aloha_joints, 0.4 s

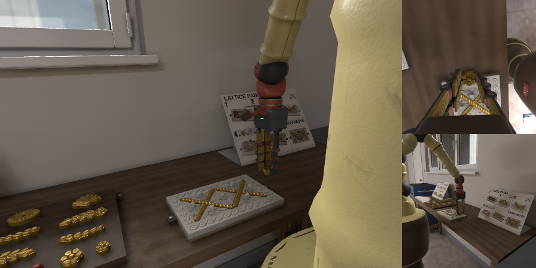R joints 17 -2 37 109 -1 35 74, 446 -131 881, 1 -2 -100, -100 1 -1, 32. Torso joints 160. Base. Camera -51 256 1160, 91 -32 -27, -35 -94 -5
[0.298, -0.032, 0.651, 1.904, -0.021, 0.605, 1.300, 0.24, 0.160, 0.000, 0.000, 0.000]

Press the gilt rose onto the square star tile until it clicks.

[0.078, -0.081, 0.663, 1.967, 0.003, 0.588, 1.428, 0.15, 0.160, 0.000, 0.000, 0.000]
